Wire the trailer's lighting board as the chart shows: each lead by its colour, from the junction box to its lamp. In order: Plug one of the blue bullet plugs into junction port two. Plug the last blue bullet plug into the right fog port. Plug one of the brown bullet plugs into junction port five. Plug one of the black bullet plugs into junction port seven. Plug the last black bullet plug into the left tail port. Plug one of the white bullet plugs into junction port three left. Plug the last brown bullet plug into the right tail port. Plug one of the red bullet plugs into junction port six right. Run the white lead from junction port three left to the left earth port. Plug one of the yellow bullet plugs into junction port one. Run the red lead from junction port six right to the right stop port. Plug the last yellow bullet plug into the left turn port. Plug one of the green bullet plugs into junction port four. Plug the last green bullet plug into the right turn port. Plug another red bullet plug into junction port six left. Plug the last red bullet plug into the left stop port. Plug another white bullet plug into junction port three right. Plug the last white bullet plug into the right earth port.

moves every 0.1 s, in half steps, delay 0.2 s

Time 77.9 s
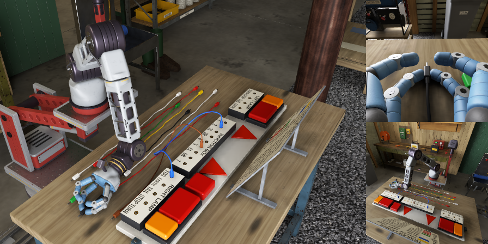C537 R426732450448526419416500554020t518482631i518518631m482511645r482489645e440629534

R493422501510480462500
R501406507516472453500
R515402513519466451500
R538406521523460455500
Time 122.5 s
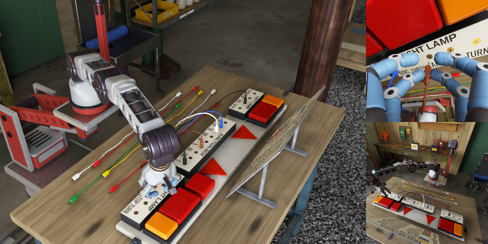C537 R485714453492595529414508449020t518482631i518518631m482512644r482489643e445662518

R500528500
R499526501
R499530501
R499528501
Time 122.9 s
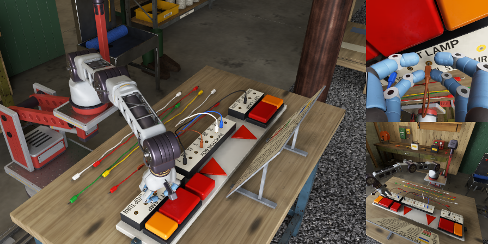C537 R485718453492595529414508449020t518482631i518518631m482511644r482489643e446662518

R500530500
R500524500
R501522501
R501514501
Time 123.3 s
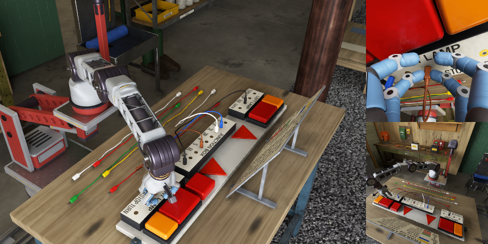C537 R484721453492595529414508449020t518482631i518518631m482511642r482489642e445661518

R503508500
R503506500
hold
hold
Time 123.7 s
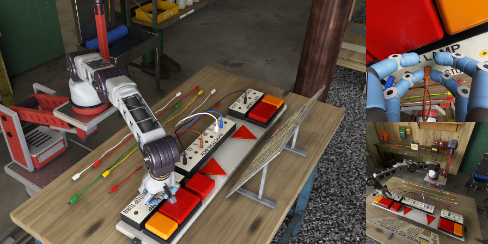C537 R484721453492595530414508449020t518482631i518518631m482511642r482489643e446662518

Rm500509498r500490499
Rr500491498
Rm500509498r500491498
Rm500511500r500492500
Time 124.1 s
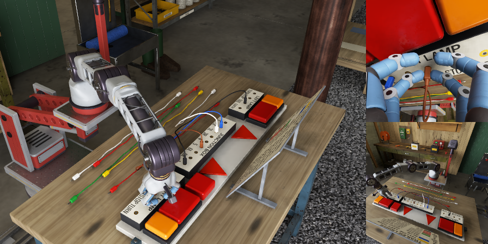C537 R484722453492595530414508449020t518482631i518518631m482513641r482486642e446661518

Rm500504503r500497503
Rm500498504r500502504
Rm500494503
Rm500496503r500502503
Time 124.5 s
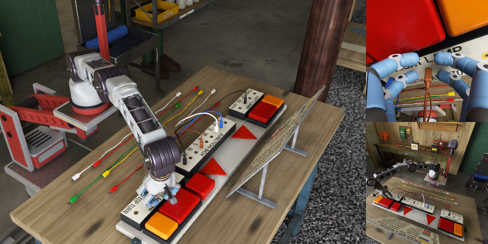C537 R485722453492595529414508449020t518482631i518518631m482524642r482477643e446661518

Rm500499503
hold
hold
R500480497499500499500m500501502r500501500
R501458496496498496500m500502502
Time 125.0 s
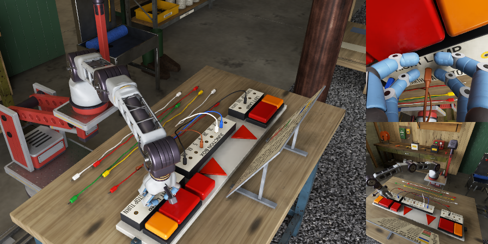C537 R485722453492595529414508449019t518482631i518518631m482519646r482480646e446661518

R504426499493490484500m500501501
R511410509494480475500m500499499
R522404534500468466500
R535420564507458462500
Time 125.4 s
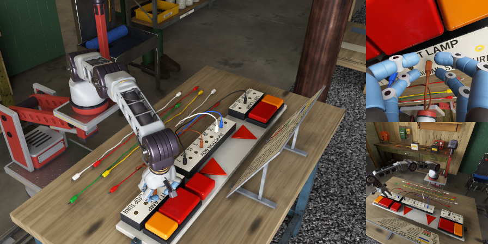C537 R485715453495596527416511447019t518482631i518518631m482521648r482480646e444656519

R543440592513452459500
R547462605519452459500
R550478613519452459500
R547486616517454458500
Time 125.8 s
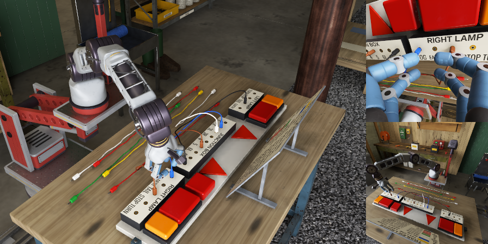C537 R492698464512594532439532428019t518482631i518518631m482519647r482481646e440637528

R546490620517458455500
R546496620516460453500
R545500619514464452500
R546502620513466453500
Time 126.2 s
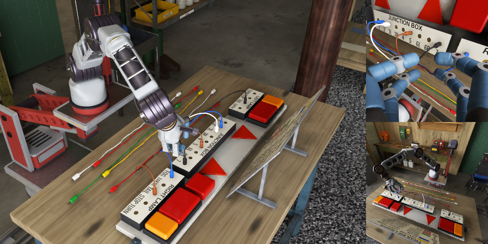C537 R502694489525583549478554419019t518482631i518518631m482519647r482481646e439624538

R545504619512470452500
R545504622509472452500
R543508620509476452500
R543510620506478452500
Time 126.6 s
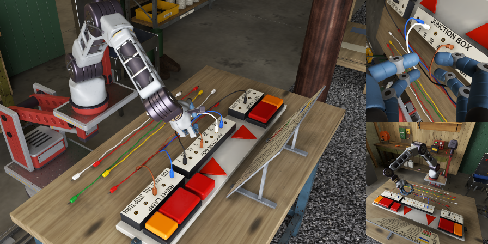C537 R511693514537568563517562424019t518482631i518518631m482519647r482481646e439616547

R542512622505480453500
R542512622502482453500
R542514622500484455500
R540516620499486456500
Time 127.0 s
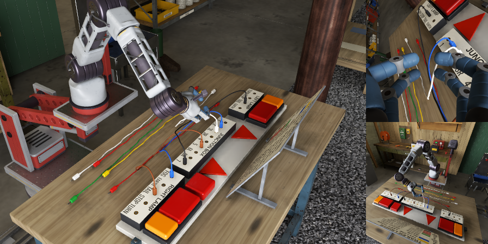C537 R520695539546551573549554431019t518482631i518518631m482519647r482481646e441611555

R542520622496488459500
R542522622493488459500
R540526620492490460500
R539532619489490463500
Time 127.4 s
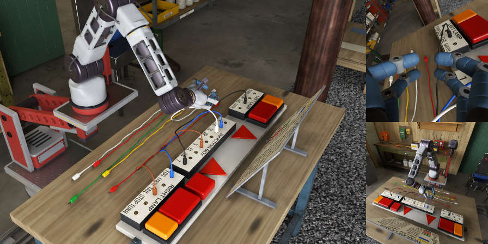C537 R528698564552536578569535437020t518482631i518518631m482519647r482481646e447610562

R538546615489492466500
R535556606487494470500
R525570574489498477500
R514570543492502486500
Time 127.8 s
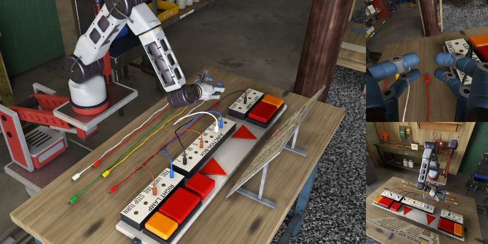C537 R536704589555527579580511441020t518482631i518518631m482519647r482481646e455611570

R507562516
R501540507501502501500
R500520500
R499506499500500503500
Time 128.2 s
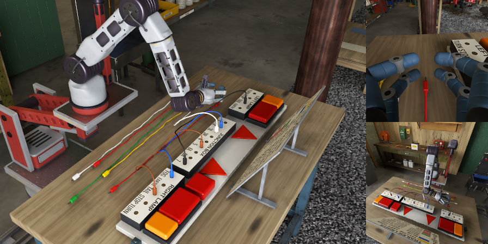C537 R540717600558525578581499441020t518482631i518518631m482519647r482481646e465618572

hold
R500500500
R501504501
R500522506
